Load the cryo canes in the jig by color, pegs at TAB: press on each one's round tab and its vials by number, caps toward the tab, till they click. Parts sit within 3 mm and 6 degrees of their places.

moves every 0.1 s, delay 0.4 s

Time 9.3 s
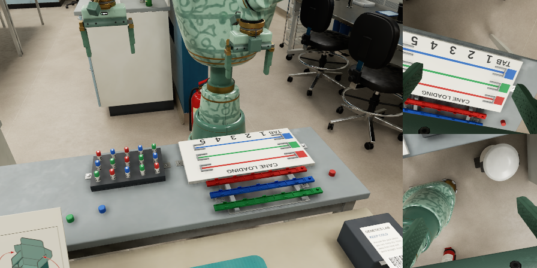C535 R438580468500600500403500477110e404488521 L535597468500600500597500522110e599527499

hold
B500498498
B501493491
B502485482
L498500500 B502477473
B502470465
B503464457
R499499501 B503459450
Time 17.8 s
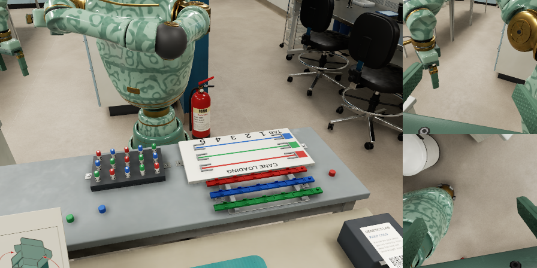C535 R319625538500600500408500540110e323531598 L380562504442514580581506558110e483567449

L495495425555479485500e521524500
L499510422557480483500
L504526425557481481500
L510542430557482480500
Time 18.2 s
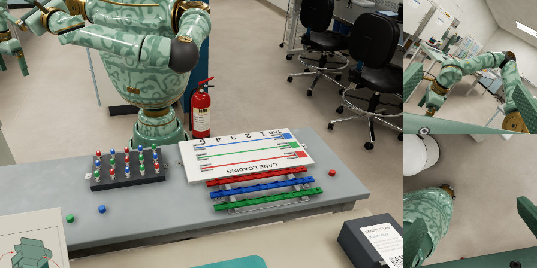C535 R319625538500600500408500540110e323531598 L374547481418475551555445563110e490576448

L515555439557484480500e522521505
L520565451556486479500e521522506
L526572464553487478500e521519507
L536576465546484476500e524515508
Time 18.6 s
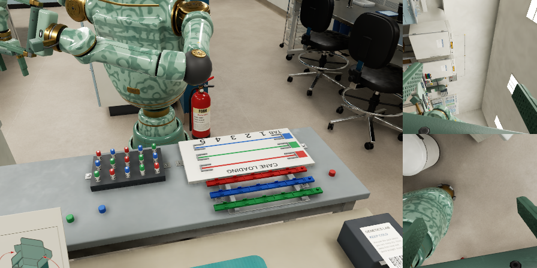C535 R319625538500600500408500540110e323531598 L375557449402478505522403508110e500585449

L550578458536481474500e527511508
L565577452527478471500e530507509
L577572453521478470500e530503509
L585564459517479470500e529500510
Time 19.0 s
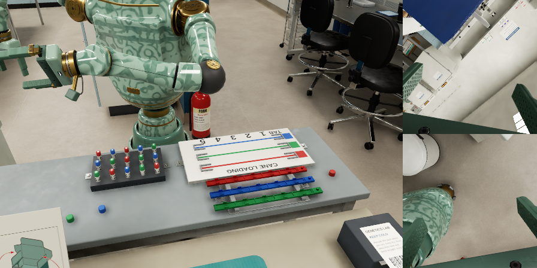C535 R319625538500600500408500540110e323531598 L386586431403517481498421438110e509592452

L598554461514481469500e532491510
L618541458511482468500e538478511
L630527463511483469500e541471513
L632515475512485473500e540471517
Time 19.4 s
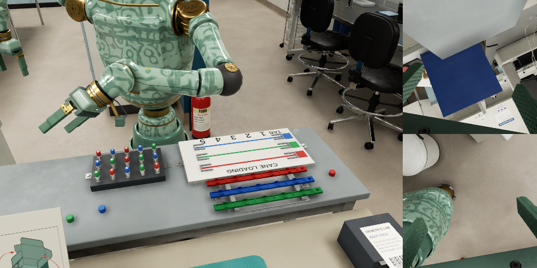C535 R319625538500600500408500540110e323531598 L416617412428562468494449414110e522595456

L627506488513486477500e537474520
L614500500513487482500e532478521
L605497509513488486500e530481523
L592495515513490489500e524485520
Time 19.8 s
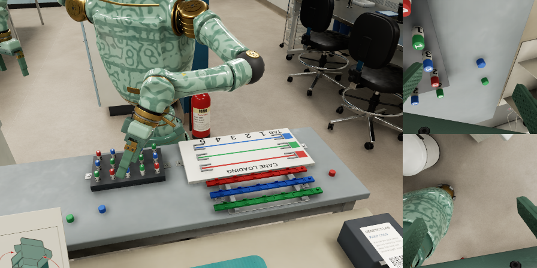C535 R319625538500600500408500540110e323531598 L467630397469590469498467406110e539585462

L578494519512491492500e520488519
L565493520510492494500e517491518
L555493520508494496500e515492517
L542495517507496498500
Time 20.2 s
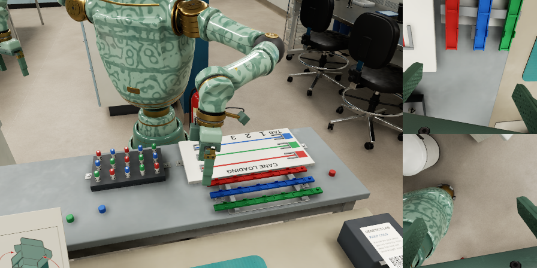C535 R319625538500600500408500540110e323531598 L511630400493598484509485402110e552577471

L532496514506496499500
L522497510504497499500
L512498506
L505499503
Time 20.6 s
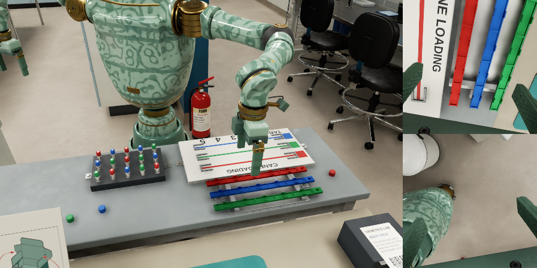C535 R319625538500600500408500540110e323531598 L534628408499600496518497402110e559574479

hold
hold
hold
L499506500500500500460
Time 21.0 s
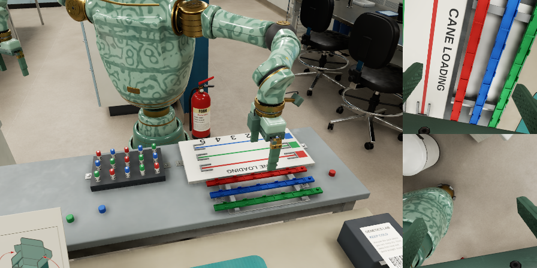C535 R319625538500600500408500540110e323531598 L541627411500600500520500402110e560573481

L499513500500500500460
L499516500500500500460
L499514501500500500460
L500514501500501500468
L500517501
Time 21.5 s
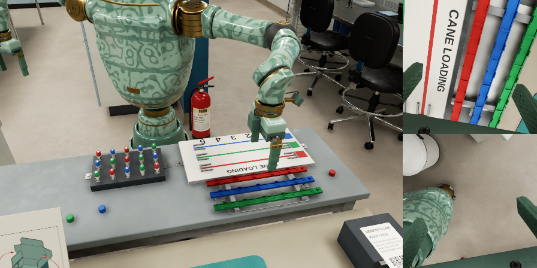C535 R319625538500600500408500540110e323531598 L540629411500600500520500402087e560574481

L500519500
L500519500
L501516500
L501514501
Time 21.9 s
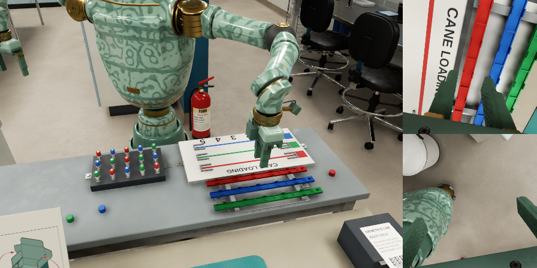C535 R319625538500600500408500540110e323531598 L540636411500600500520500402030e560575480

L500511501
L500509500
L500505500
L500503500
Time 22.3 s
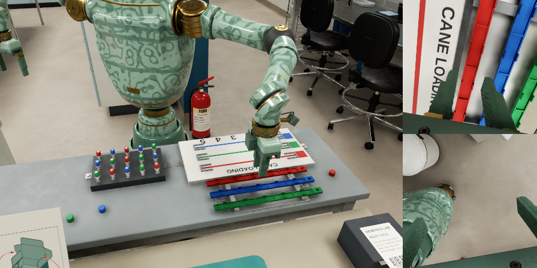C535 R319625538500600500408500540110e323531598 L540643411500600500520500402030e559576480

hold
hold
L500499501499500500470
hold
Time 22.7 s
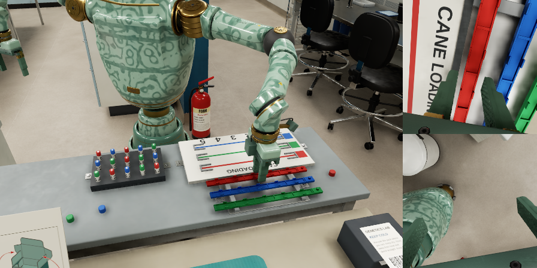C535 R319625538500600500408500540110e323531598 L540647411500600500520500402030e559577479

hold
hold
L500499500
L500494500
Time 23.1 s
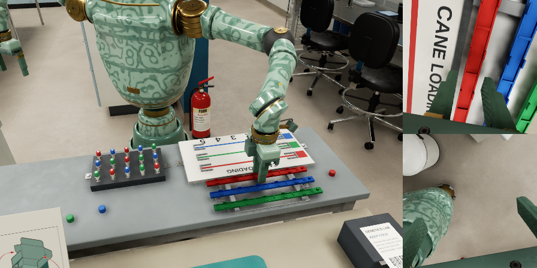C535 R319625538500600500408500540110e323531598 L540647411500600500520500402017e559577480

L500488501
L499485504499499499500
L499485510498500499500
L497491520496500498500
L496496528495500498500
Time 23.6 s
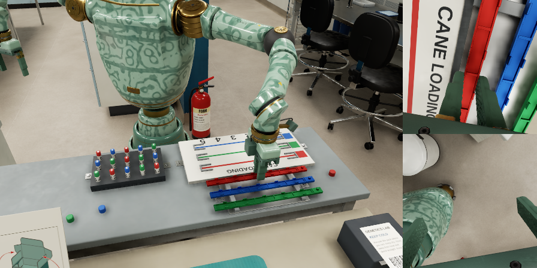C535 R319625538500600500408500540110e323531598 L540646411500600499520499402017e560576480

L495501531495500498500
L496503529495500498500
L497504521496500498500
L498505511497500499500
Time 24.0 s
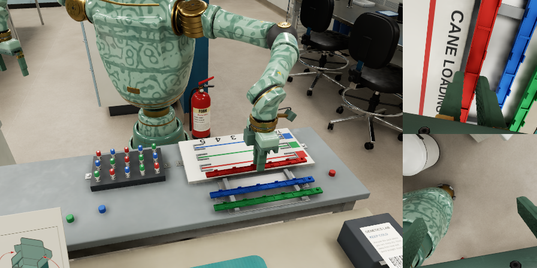C535 R319625538500600500408500540110e323531598 L539641417503600495520494402017e565573488

L499503504
L500501502
hold
hold
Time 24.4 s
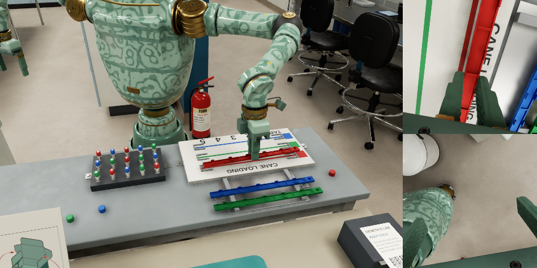C535 R319625538500600500408500540110e323531598 L538642427506599488520487403017e569570496

L501503500500501499500
L502506500
L501507500
L500505500
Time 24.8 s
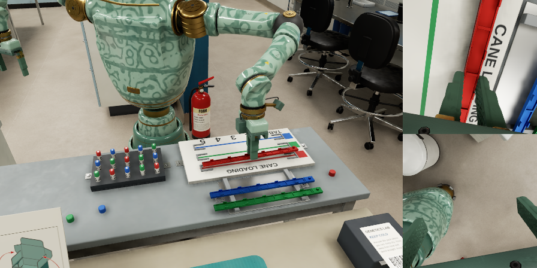C535 R319625538500600500408500540110e323531598 L538643428506599487520486403017e569570496

L498503500
L496501500
L497502500500500501500
L499503500499500502500
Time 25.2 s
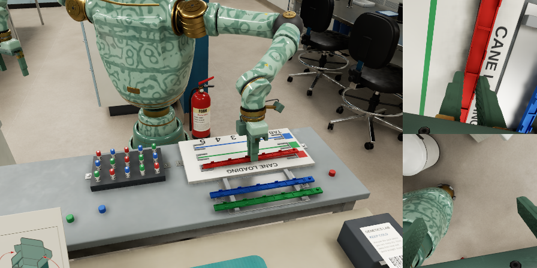C535 R319625538500600500408500540110e323531598 L538645428506599487519486403017e568570495

L500502501499500502500
L500501503500500501500
L500500503501500501500
L500500503502500501500
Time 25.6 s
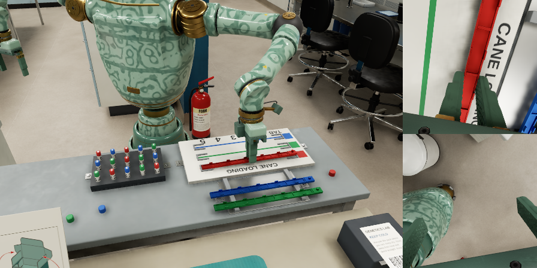C535 R319625538500600500408500540110e323531598 L537646427505599487519486403017e568570495

L500501502505500501500
L500501501508500502500
L500502501509500502500
L500502500508500501500
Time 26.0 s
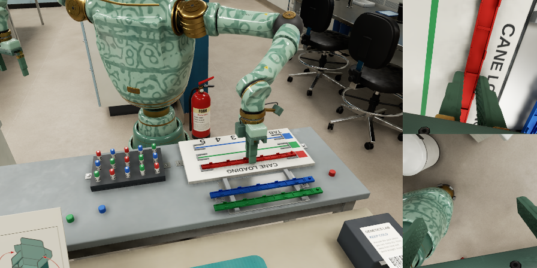C535 R319625538500600500408500540110e323531598 L537647428503599487519487403017e569570496

hold
hold
hold
L501501501500500500514
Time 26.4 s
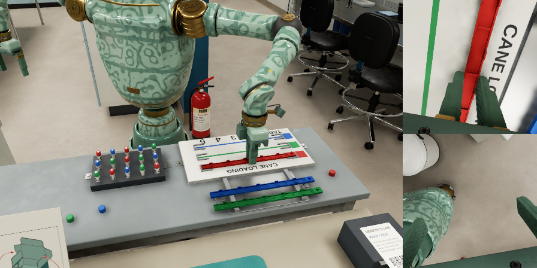C535 R319625538500600500408500540110e323531598 L537647428501600498520498402017e567572491

hold
hold
hold
L500496500
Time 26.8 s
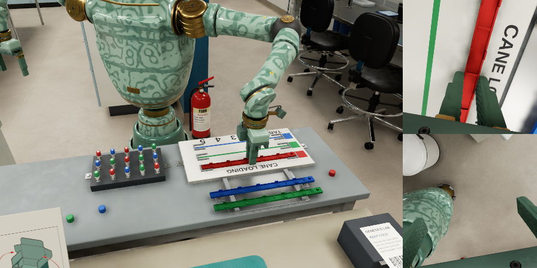C535 R319625538500600500408500540110e323531598 L537648428501600500520500402017e567572491

L499490500
L500483495
L503479488
L505482474
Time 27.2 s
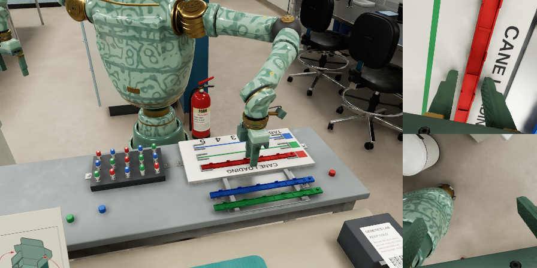C535 R319625538500600500408500540110e323531598 L537647428501600500520500402031e567572491

L508491460
R500500500 L509497451
L510500450500500500500e473509463
L508500460
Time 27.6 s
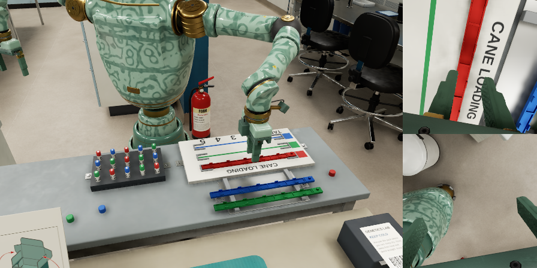C535 R319625538500600500408500540110e323531598 L538640423501600500520500402031e565573489

L505499474499499500500
L503500488
hold
hold
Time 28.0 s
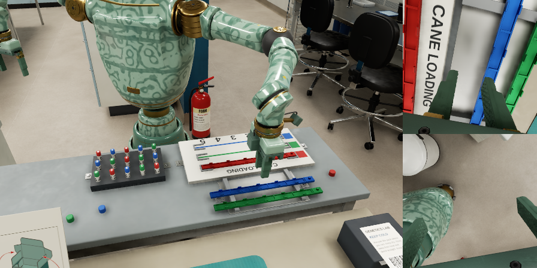C535 R319625538500600500408500540110e323531598 L541639404500600501520501402031e555577474

hold
L501505501
L501510500499501500500
L501514500
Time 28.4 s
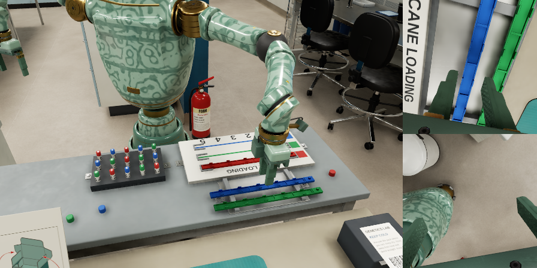C535 R319625538500600500408500540110e323531598 L542639400499600500520500402031e553577472

L500515500
L500513501
L500508500
hold
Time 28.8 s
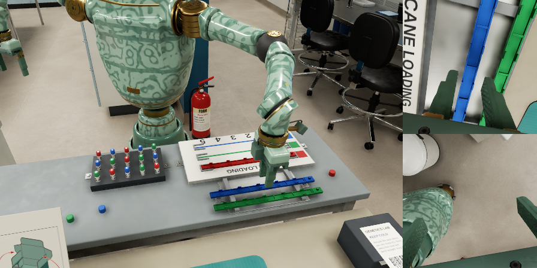C535 R319625538500600500408500540110e323531598 L542643400500600499519499402031e553578472

hold
L500500501500500500470
hold
hold
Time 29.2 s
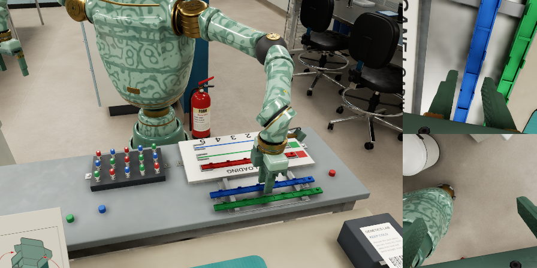C535 R319625538500600500408500540110e323531598 L542647400500600499519499402031e552580472

hold
L500499500
L500494500
L500488501
L499485506
L498485512499500499500
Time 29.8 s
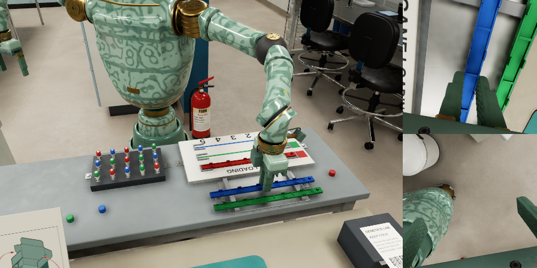C535 R319625538500600500408500540110e323531598 L542647400500600499519499402017e552580472

L496490524498500499500
L494496536497500499500
L492500545497500499500
L491500549498500499500
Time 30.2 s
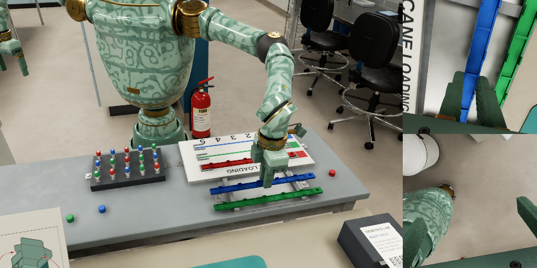C535 R319625538500600500408500540110e323531598 L542643402500600499520499402017e555577474

L490500549499500499500
L490500550498500499500
L490501551498500499500e514488536
L491501549498500499500e512491536
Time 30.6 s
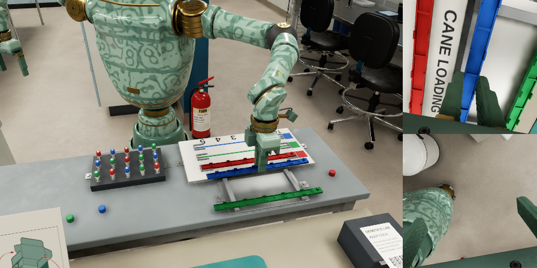C535 R319625538500600500408500540110e323531598 L539641417502600494519494402017e565573489

L492503544498500499500
L493504538498500499500
L495504526
L497503515499500500500
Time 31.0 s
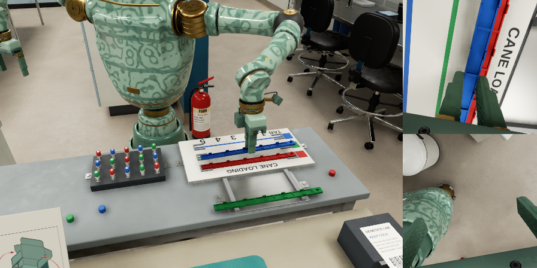C535 R319625538500600500408500540110e323531598 L536641438505599490519490402017e572568504

hold
L500501502
hold
hold
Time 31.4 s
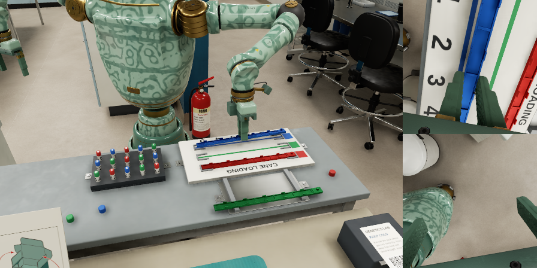C535 R319625538500600500408500540110e323531598 L533643451506599487519487403017e573565512

L500503500
L500506500500501500500
L500507500
L500504500
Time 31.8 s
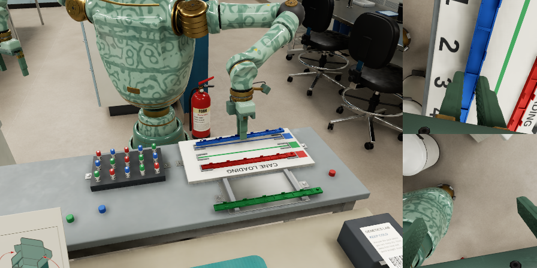C535 R319625538500600500408500540110e323531598 L533643452506599487519486403017e573565512

L498502500
L496501500
L497502500500500501500
L499503500500500503500
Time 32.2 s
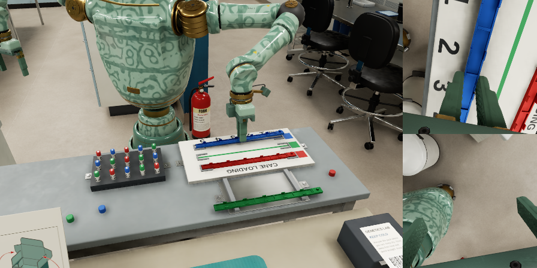C535 R319625538500600500408500540110e323531598 L533646452506599487518486403017e573565511

L499503501
L499501502
L499500503500500501500
L499500503502500501500
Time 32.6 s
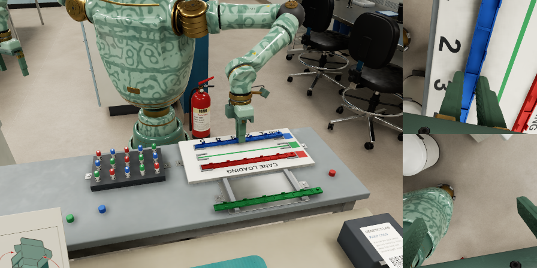C535 R319625538500600500408500540110e323531598 L532647452504599487519487403016e573566511

L500501502505501501500
L500501501508501502500
L500502501509500502500
L500501500508500501500
